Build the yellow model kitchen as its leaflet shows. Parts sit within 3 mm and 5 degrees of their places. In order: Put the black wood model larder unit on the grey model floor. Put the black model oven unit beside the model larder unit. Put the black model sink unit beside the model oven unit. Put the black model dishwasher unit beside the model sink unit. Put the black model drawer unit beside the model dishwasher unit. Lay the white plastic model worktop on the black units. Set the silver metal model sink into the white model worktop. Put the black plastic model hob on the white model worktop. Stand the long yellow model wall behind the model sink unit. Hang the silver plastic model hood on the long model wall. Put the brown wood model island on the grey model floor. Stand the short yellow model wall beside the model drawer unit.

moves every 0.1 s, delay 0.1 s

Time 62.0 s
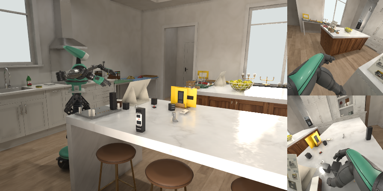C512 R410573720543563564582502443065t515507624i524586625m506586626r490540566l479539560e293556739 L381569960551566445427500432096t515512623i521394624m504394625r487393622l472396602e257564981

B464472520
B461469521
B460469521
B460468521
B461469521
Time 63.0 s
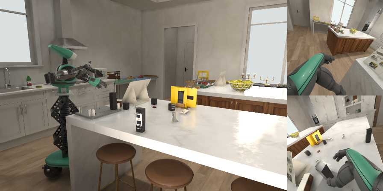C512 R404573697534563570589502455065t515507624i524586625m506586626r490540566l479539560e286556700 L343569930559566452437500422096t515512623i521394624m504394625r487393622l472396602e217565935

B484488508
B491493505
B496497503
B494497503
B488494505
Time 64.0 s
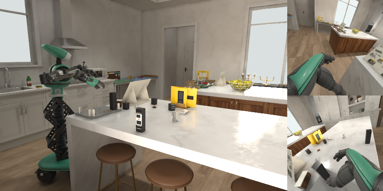C512 R400573685529563572592502462065t515507624i524586625m506586626r490540566l479539560e282556681 L321569913562566457443500418096t515512623i521394624m504394625r487393622l472396602e198564911

B455474522
B454473522
B454473522
B455474522
B457476520
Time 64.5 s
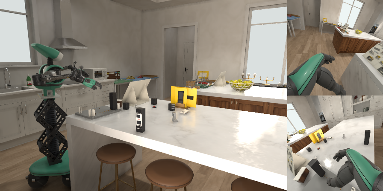C512 R396573674524563574595502468065t515507624i524586625m506586626r490540566l479539560e279556660 L302569896565566461449500414096t515512623i521394624m504394625r487393622l472396602e177565883

B461478518
B467481516
B474485513
B481489509
B488493505
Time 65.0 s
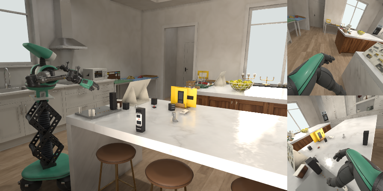C512 R393573665520563575596502473065t515507624i524586625m506586626r490540566l479539560e277556645 L287569882567566465453500412096t515512623i521394624m504394625r487393622l472396602e164565862

B494497503
B494497503
B489494505
B481489508
B474485511
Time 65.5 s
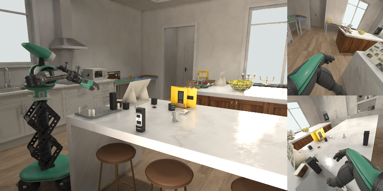C512 R394573664518563575597502475065t515507624i524586625m506586626r490540566l479539560e277556640 L284570879567565465455499411096t515512623i521394624m504394625r487393622l472396602e160564856

B467480514
B461477517
B458475518
B456474519
B455473520
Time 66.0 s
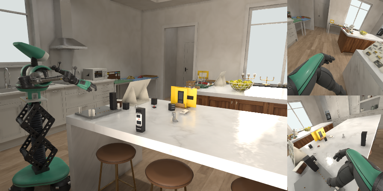C512 R390573649514563577598502481065t515507624i524586625m506586626r490540566l479539560e276556621 L267569857569566470461500408096t515512623i521394624m504394625r487393622l472396602e146564830

B454473521
B456474520
B458475518
B462477516
B467481514
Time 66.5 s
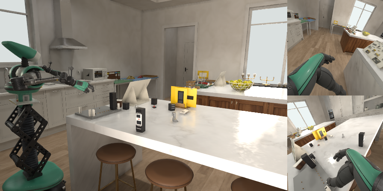C512 R388573637509563577599502487065t515507624i524586625m506586626r490540566l479539560e276556600 L253569836571566475466500406096t515512623i521394624m504394625r487393622l472396602e133565799

B474485512
B480489509
B487492505
hold
B497496502
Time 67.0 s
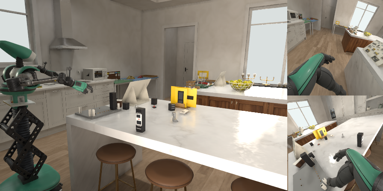C512 R388573631507563578599502490065t515507624i524586625m506586626r490540566l479539560e277556591 L247569826572566477469500405096t515512623i521394624m504394625r487393622l472396602e128565787

B495493504
B489486506
B485481508
B481476510
B478472512
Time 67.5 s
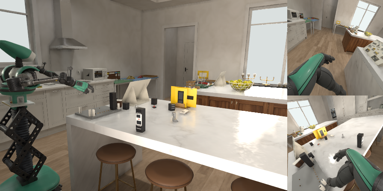C512 R392573625505563578600502492065t515507624i524586625m506586626r490540566l479539560e281556584 L245569817572566478471500404096t515512623i521394624m504394625r487393622l472396602e128564776

B475468513
B473465515
B472463516
B472462516
B471462516
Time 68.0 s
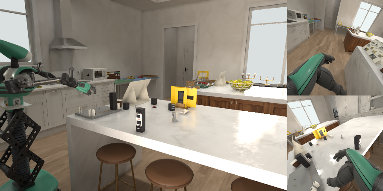C512 R399573614501563578600502497065t515507624i524586625m506586626r490540566l479539560e291556565 L243569798573566482476500403096t515512623i521394624m504394625r487393622l472396602e128565749

B472463515
B473465515
B475468514
B477471513
B480474511
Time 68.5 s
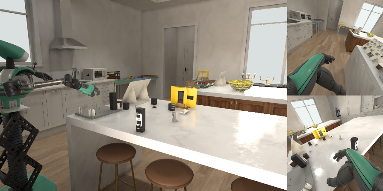C512 R408573600497563578600502503065t515507624i524586625m506586626r490540566l479539560e302556548 L243569776574566486482500402096t515512623i521394624m504394625r487393622l472396602e130565722

B484479509
B488484507
B492490504
hold
B498497501
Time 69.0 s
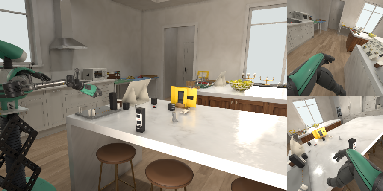C512 R411573596495563578600502505065t515507624i524586625m506586626r490540566l479539560e307556540 L243569768574566487483500401096t515512623i521394624m504394625r487393622l472396602e131565711

B497493504
B494486507
B492479509
B489473511
B487468513
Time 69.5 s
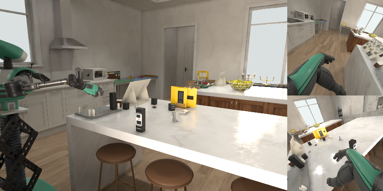C512 R416573594494563577600502507065t515507624i524586625m506586626r490540566l479539560e314556535 L244569763575565489486500401096t515512623i521394624m504394625r487393622l472396602e134565702

B485465515
B484462517
B483459518
B483456519
B482455519
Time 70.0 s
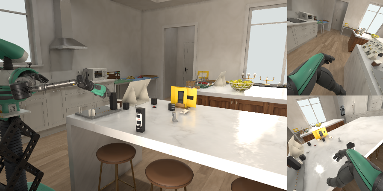C512 R432573587488563577599502514065t515507624i524586625m506586626r490540566l479539560e332556523 L249569743575565494492500400096t515512623i521394624m504394625r487393622l472396602e142565678

B482455520
B482457519
B484459518
B484461517
B486464516
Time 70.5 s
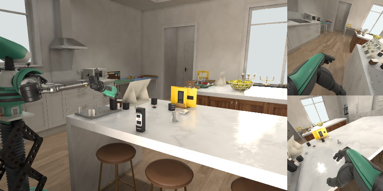C512 R447573581484563576598502519065t515507624i524586625m506586626r490540566l479539560e353556510 L255569727575566499498500400096t515512623i521394624m504394625r487393622l472396602e153565653

B487469514
B490474511
B491479509
B494485506
B496492504
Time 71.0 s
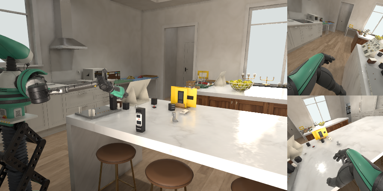C512 R458573578481563576597502523065t515507624i524586625m506586626r490540566l479539560e365556504 L260569716575566502502500400096t515512623i521394624m504394625r487393622l472396602e160565639

B499497502
B498495503
B497489506
B495481511
B493474515
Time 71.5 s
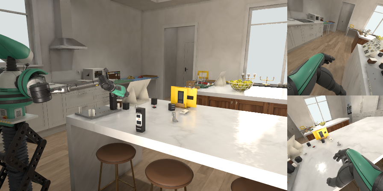C512 R460572580480563575597501525065t515507624i524586625m506586626r490540566l479539560e370556502 L259570714576565503504499400096t515512623i521394624m504394625r487393622l472396602e163564634

B491468518
B490463521
B489460523
B488457525
B488455527
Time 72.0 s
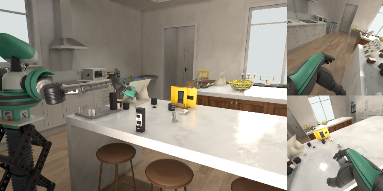C512 R476573581474563573595502532065t515507624i524586625m506586626r490540566l479539560e392556498 L266569700575566508511500401096t515512623i521394624m504394625r487393622l472396602e175565613

B488453528
B487452527
B487453526
B488455526
B489459524
